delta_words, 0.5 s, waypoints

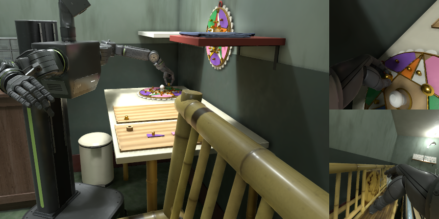R -262 178 609, 69 69 -20, 32 -54 -77, 81, tips 13 -10 103, 18 89 104, 3 90 105, -11 90 102, -24 88 86. L 30 360 1808, 0 100 -1, -99 0 -17, 10, tips 13 -27 104, 20 -51 105, 5 -50 105, -9 -35 51, -18 -33 47. Base. Camera 437, 0 29 96, 100 -1 0

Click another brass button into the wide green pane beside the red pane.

R right 0 tipaway 0i500500500m500500500r500500500 L left 2 down 18 away 57 ccw 5 close 10t501496499i500503499m500501499r500500500l500500500 B500500500
